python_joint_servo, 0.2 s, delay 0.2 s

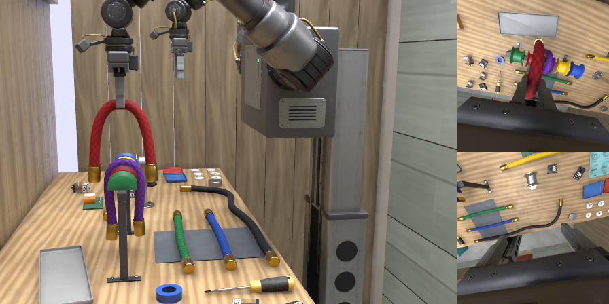R joints 4 140 15 138 -55 43 157, 308 -385 1264, 0 0 -100, 0 -100 0, 110. L joints 130 14 -113 106 -67 34 1, 481 112 1213, 0 0 -100, 1 -100 0, 22. Torso joints 824. Base. Camera 419 1369 1317, -16 -97 -18, -99 16 1
right.servo_j([0.062, 2.441, 0.258, 2.410, -0.966, 0.743, 2.745])
right.gripper.move(0.110)
left.servo_j([2.276, 0.251, -1.979, 1.846, -1.174, 0.599, 0.018])
left.gripper.move(0.022)
torso.move(0.824)
base.move(0.000, 0.000, 0.000)

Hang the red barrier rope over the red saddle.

left.servo_j([2.074, 0.245, -2.040, 1.919, -1.088, 0.347, 0.087])
left.gripper.move(0.000)
